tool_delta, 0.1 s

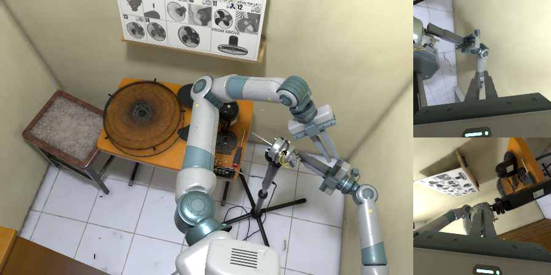R 304 1283 542, -81 0 59, -31 84 -43, 6. L 354 1081 455, 54 70 -47, 82 -55 12, 13. Base. Camera 2259, -3 90 44, 100 3 0

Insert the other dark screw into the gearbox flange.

R501500502 L500500500
